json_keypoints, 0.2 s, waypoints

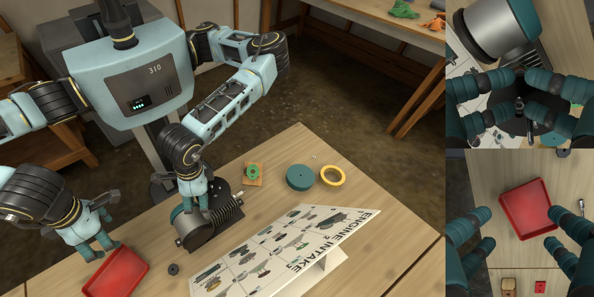R 411 -264 216, 0 1 -100, 100 0 0, 54, tips 18 -35 131, 19 35 131, -19 34 131, -19 -35 131. L 436 -32 182, 0 0 -100, -87 49 0, 7, tips 19 11 109, 19 -11 110, -19 -12 109, -19 12 109. Base. Camera 706 -87 723, -54 28 -79, 54 84 -7
{"right": {"points": [410.5, -264.8, 336.2, 374.1, -264.2, 216.1, 447.7, -264.1, 216.3], "thumb": [18.4, -34.9, 131.0], "index": [18.6, 34.9, 131.1], "middle": [-18.6, 34.5, 131.2], "ring": [-18.6, -34.7, 131.1]}, "left": {"points": [436.2, -31.9, 302.2, 424.6, -25.3, 182.2, 447.8, -38.5, 182.2], "thumb": [18.6, 11.4, 109.5], "index": [18.6, -11.4, 109.5], "middle": [-18.6, -11.5, 108.8], "ring": [-18.6, 11.8, 109.0]}, "base": [0.0, 0.0, 0.000]}

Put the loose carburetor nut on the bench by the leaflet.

{"right": {"points": [411.1, -264.1, 336.3, 373.9, -263.3, 216.3, 447.8, -263.8, 216.2], "thumb": [18.3, -35.1, 131.0], "index": [18.6, 35.3, 131.2], "middle": [-18.6, 34.9, 131.2], "ring": [-18.6, -35.1, 131.2]}, "left": {"points": [428.3, -25.0, 301.6, 421.7, -13.2, 181.7, 434.6, -36.5, 181.6], "thumb": [18.6, 11.5, 109.4], "index": [18.6, -11.5, 109.4], "middle": [-18.6, -11.1, 108.9], "ring": [-18.6, 12.5, 108.7]}, "base": [0.7, 0.1, 0.001]}
